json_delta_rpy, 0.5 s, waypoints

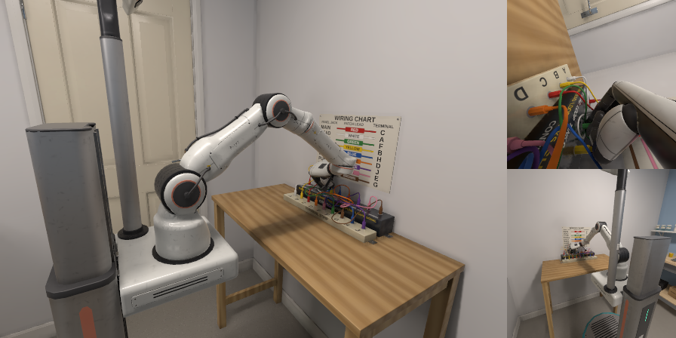R 822 214 88, 59 30 -75, -17 95 25, 0, tips 30 62 114, 24 68 177, 9 62 106, -14 57 94, -32 55 85. Base. Camera -81 -642 472, 48 84 -24, 87 -49 1

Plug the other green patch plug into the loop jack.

{"arm": {"position": {"x": -14.1, "y": 0.8, "z": 51.0}, "rotation": {"roll": -0.2, "pitch": 0.1, "yaw": -0.1}, "thumb": {"thumb_x": -0.2, "thumb_y": 0.9, "thumb_z": 0.0}, "index": {"index_x": -0.1, "index_y": 1.1, "index_z": 0.6}, "middle": {"middle_x": 0.0, "middle_y": -0.2, "middle_z": -0.2}, "ring": {"ring_x": 0.2, "ring_y": -0.3, "ring_z": -0.3}, "little": {"little_x": 0.5, "little_y": -0.6, "little_z": 0.5}}, "base": {"forward": -0.2, "left": 0.1, "turn_left": 0.0}}
